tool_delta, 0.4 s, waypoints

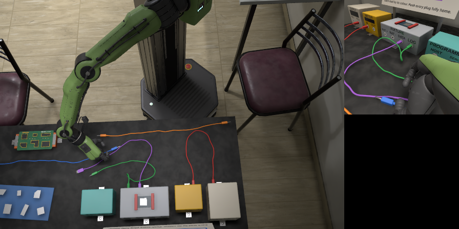R -318 1425 407, 42 87 25, 43 5 -90, 14, tips 17 26 106, 18 66 107, 6 43 74, -10 40 66. Base. Camera 1471, -2 93 37, 100 2 0

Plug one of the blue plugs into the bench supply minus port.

R496497500496500499499t500501500i500500500m500500501r500500500 B500500500
